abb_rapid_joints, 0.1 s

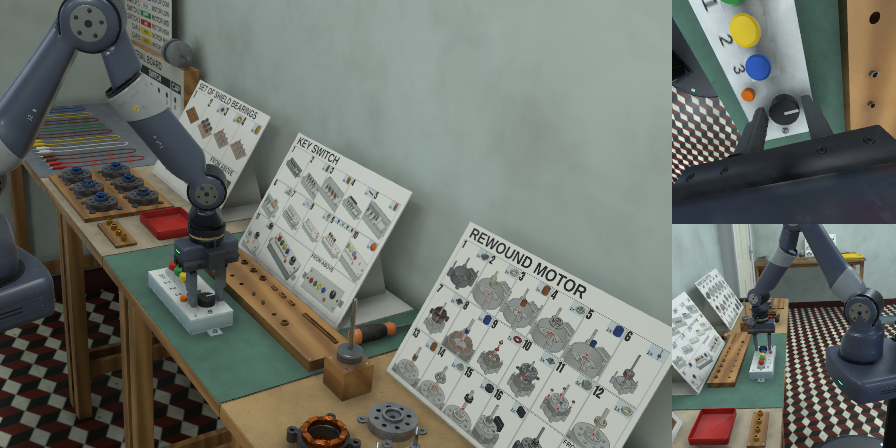R joints 41 43 99 0 38 63, 369 -269 48, 0 0 -100, 97 -24 0, 44. Torso joints 512. Base. Camera -453 -1259 747, 71 59 -38, 66 -75 8
MoveAbsJ [41.0,42.8,99.1,-0.1,38.1,63.0], vmax, fine, tool0;
g_MoveTo 44.1;
Set_torso [511.6];
Set_base [0.0,0.0,0.0];

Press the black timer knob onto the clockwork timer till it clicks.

MoveAbsJ [41.0,41.1,98.9,-0.1,39.9,63.0], vmax, fine, tool0;
Set_base [-0.2,-0.2,0.0];
